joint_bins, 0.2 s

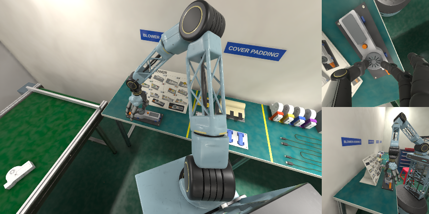R joints 21 48 41 114 128 -39 122, 651 112 902, 1 0 -100, -37 93 0, 31, tips 0 -29 176, 30 96 175, 0 25 178, -30 96 176. Torso joints 567. Camera 12 178 1713, 59 -21 -78, -33 -94 0

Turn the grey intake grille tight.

128 128 128 128 128 128 128 110 128 103 131 128 143 119 128 158 133 128 145 116 128
